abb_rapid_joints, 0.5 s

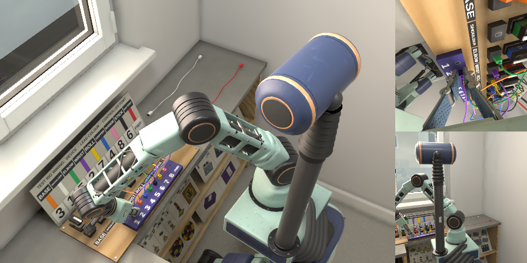R joints -57 38 -3 96 -20 70 148, 358 285 54, 7 -50 -86, 99 12 1, 11. Torso joints 217. Base. Camera -216 727 1187, 40 -54 -74, -81 -59 0
MoveAbsJ [-56.7,38.4,-3.4,95.7,-20.2,69.9,147.9], vmax, fine, tool0;
g_MoveTo 10.8;
Set_torso [217.3];
Set_base [0.0,0.0,0.0];

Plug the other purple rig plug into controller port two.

MoveAbsJ [-56.8,38.2,-3.5,95.9,-20.3,69.6,148.1], vmax, fine, tool0;
g_MoveTo 21.2;
Set_base [0.0,-0.1,0.0];
